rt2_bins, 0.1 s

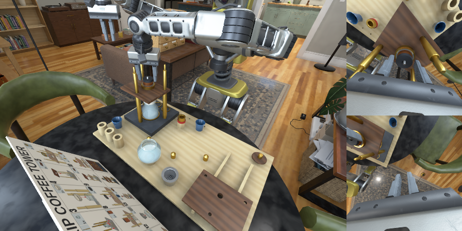R 386 -369 1104, 0 0 -100, 66 -75 0, 17. L 379 -153 989, -15 -8 -99, 52 -85 -1, 54. Base. Camera 792 312 1296, -61 -47 -64, -64 77 4

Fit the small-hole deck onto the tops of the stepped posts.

0 128 128 128 128 128 128 215 129 130 135 128 127 126 131 128 128 128
